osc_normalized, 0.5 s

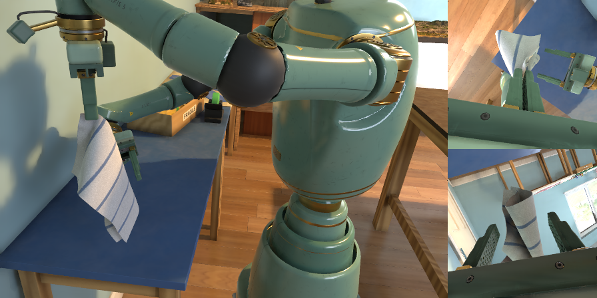R 563 138 141, -21 93 -31, -97 -15 20, 71. L 589 225 330, 0 0 -100, 17 -99 0, 3. Base. Camera 490 824 555, -20 -87 -44, -98 19 6

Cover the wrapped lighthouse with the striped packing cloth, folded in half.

[-0.065, 0.139, -0.057, 0.010, 0.001, -0.047, -0.20, 0.000, 0.000, 0.000, 0.000, 0.000, 0.000, 0.89, 0.000, 0.000, 0.000]
